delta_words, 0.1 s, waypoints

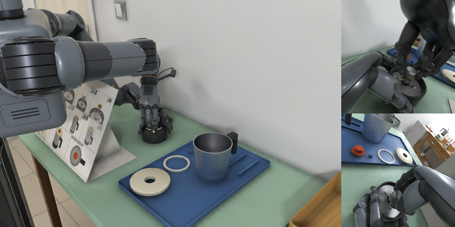R -82 554 1020, 0 100 -1, -8 -1 -100, 19, tips 17 31 123, 25 67 125, 6 66 124, -13 40 61. L -81 594 1036, 3 55 -83, -99 10 4, 92, tips 17 9 123, 29 -103 124, 6 -97 126, -14 -43 56. Base. Camera 618, -2 45 89, 100 4 0

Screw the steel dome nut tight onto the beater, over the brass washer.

R right 1 up 1 away 1 tipaway 0 close 14t501511497i499492498m500493498r500500498 L right 0 tipaway 0 close 14t502478504i502508502m498508500r500500500 B500500501
